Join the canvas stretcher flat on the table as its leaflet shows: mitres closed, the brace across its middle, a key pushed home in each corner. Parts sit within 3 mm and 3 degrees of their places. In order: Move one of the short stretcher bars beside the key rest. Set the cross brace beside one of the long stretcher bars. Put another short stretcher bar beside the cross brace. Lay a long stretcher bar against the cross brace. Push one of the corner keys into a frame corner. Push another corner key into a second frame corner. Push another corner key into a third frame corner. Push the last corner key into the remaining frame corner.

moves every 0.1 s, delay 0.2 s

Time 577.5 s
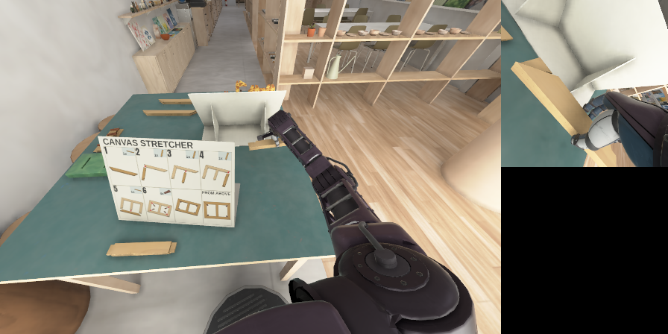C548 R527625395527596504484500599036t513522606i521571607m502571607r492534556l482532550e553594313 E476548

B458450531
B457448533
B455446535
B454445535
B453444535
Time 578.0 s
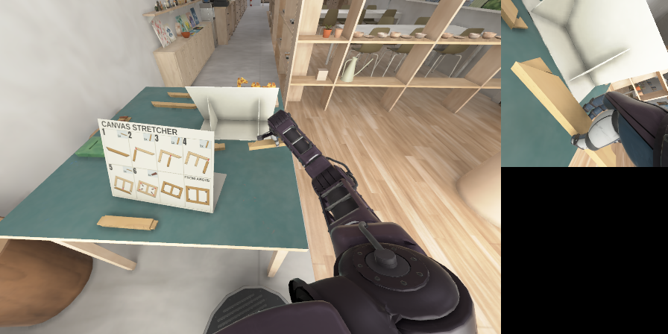C548 R527625395527596504484500599036t513522606i521571607m502571607r492534556l482532550e553594313 E476548

B452443536
B453444536
B454444535
B455445535
B456447534
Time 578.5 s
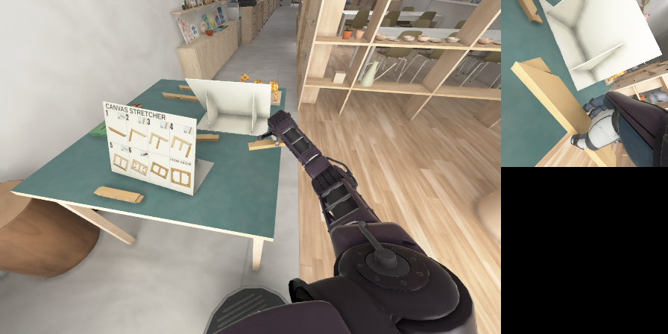C548 R527625395527596504484500599036t513522606i521571607m502571607r492534556l482532550e552594313 E476548

B457449533
B458450532
B460452530
B463456528
B465459527
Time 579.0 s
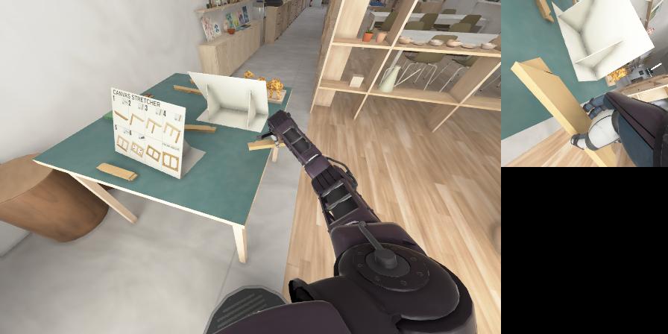C548 R527625395527596504484500599036t513522606i521571607m502571607r492534556l482532550e553594313 E476548

B468462525
B471466522
B475471519
B478475516
B481479513
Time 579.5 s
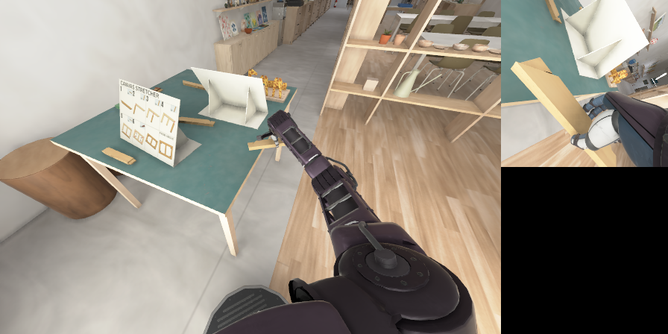C548 R526625395527596504484500599036t513522606i521571607m502571607r492534556l482532550e552594313 E476548

B486484510
B490488508
B494493505
hold
hold
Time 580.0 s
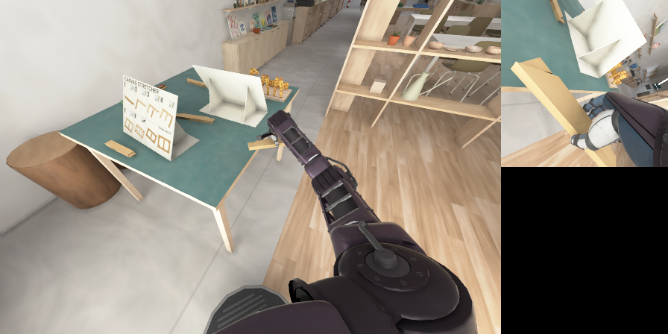C548 R526625395527596504484500599036t513522606i521571607m502571607r492534556l482532550e552594313 E476548

hold
B500499500
B502496500
B504494500
B506491500
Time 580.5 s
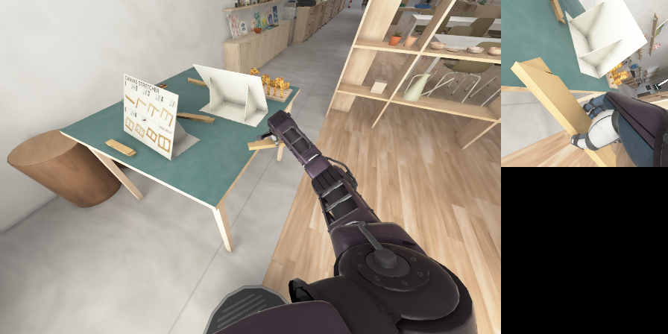C548 R527625395527596504484500599036t513522606i521571607m502571607r492534556l482532550e553594313 E476548

B507488500
B509485501
B511482501
B513479500
B515477500
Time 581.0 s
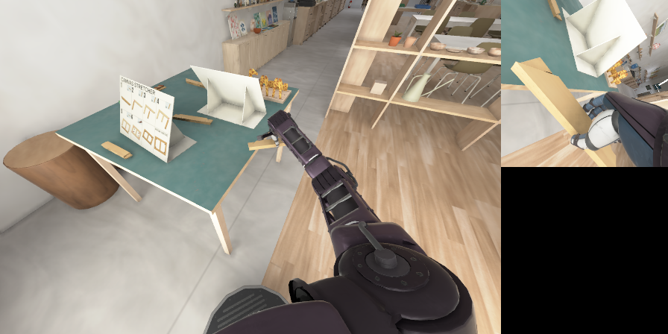C548 R527625395527596504484500599036t513522606i521571607m502571607r492534556l482532550e553594313 E476548

B517474500
B518471500
B520468501
B522467501
B523464500
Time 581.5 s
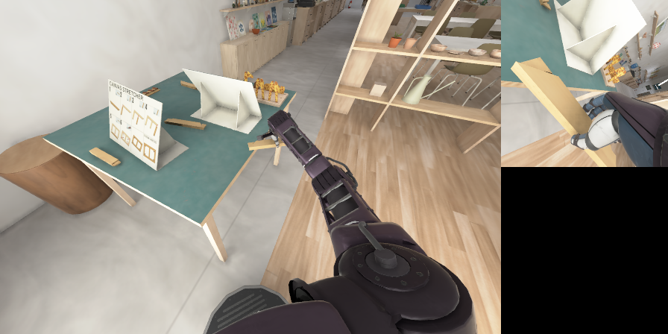C548 R527625395527596504484500599036t513522606i521571607m502571607r492534556l482532550e553594313 E476548

B525461500
B526459501
B528456501
B528455500
B530452500
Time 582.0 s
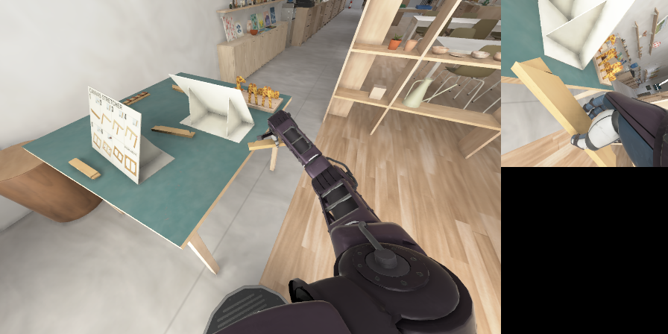C548 R527625395527596504484500599036t513522606i521571607m502571607r492534556l482532550e553594313 E476548

B532450501
B533449501
B534447501
B535445501
B536443501
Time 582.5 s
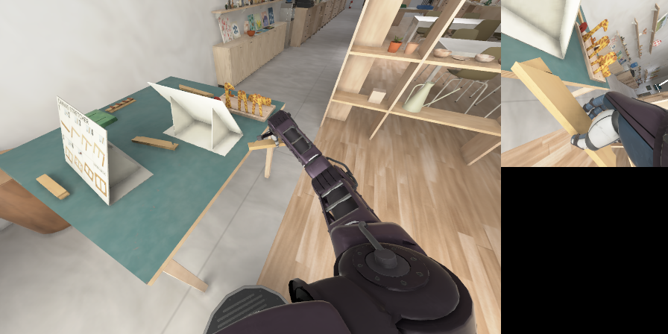C548 R527625395527596504484500599036t513522606i521571607m502571607r492534556l482532550e553594313 E476548

B536442500
B537441500
B538440501
B539439501
B540438501
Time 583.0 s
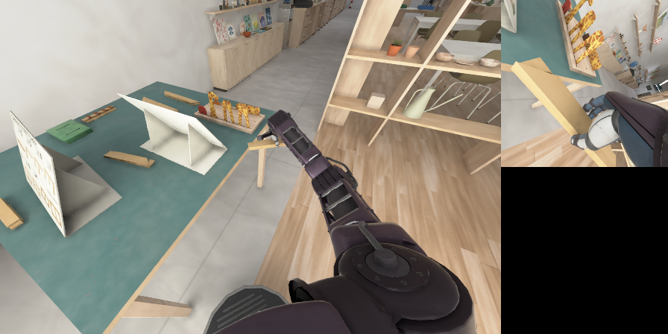C548 R527625395527596504484500599036t513522606i521571607m502571607r492534556l482532550e553594313 E476548

B540438501
B540437501
B540436501
B541436500
B541435500
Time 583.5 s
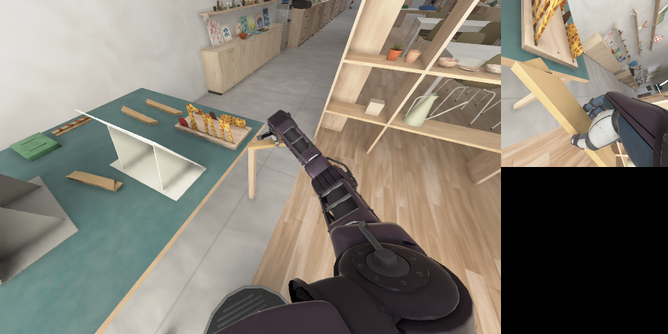C548 R527625395527596504484500599036t513522606i521571607m502571607r492534556l482532550e553594313 E476548

B541435501
B541435501
B542435501
B541435501
B541435501
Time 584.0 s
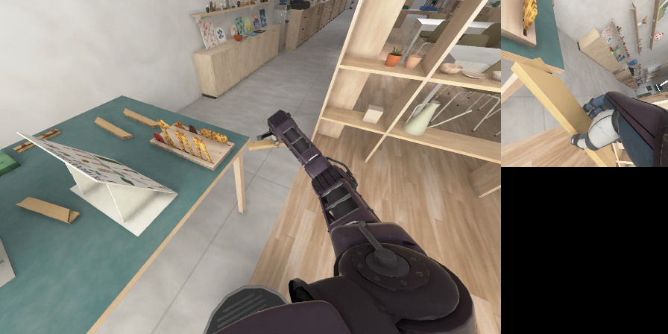C548 R527625395527596504484500599036t513522606i521571607m502571607r492534556l482532550e553594313 E476548

B540437501
B540437501
B539438501
B539439500
B539439500
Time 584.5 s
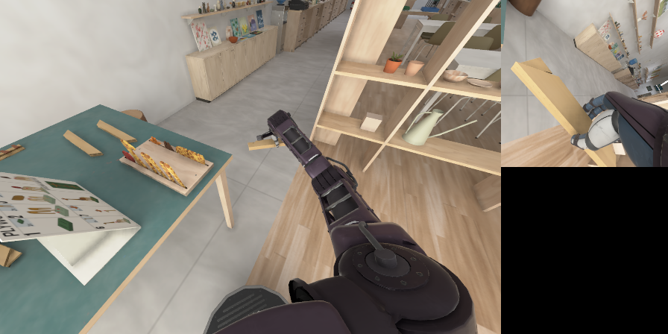C548 R527625395527596504484500599036t513522606i521571607m502571607r492534556l482532550e553594313 E476548

B538441501
B536443501
B535444501
B535445501
B534447501
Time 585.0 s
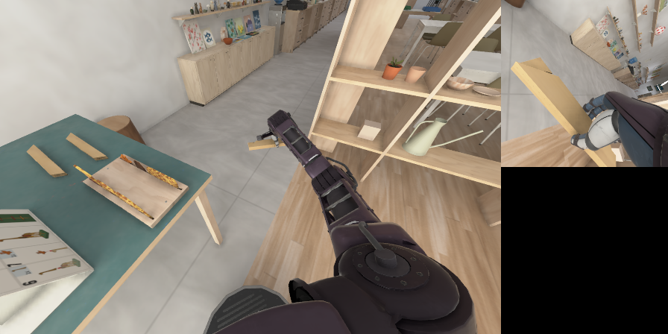C548 R527626395527596504484500599036t513522606i521571607m502571607r492534556l482532550e552594312 E476548

B533448500
B532450500
B530453501
B528455501
B527456501
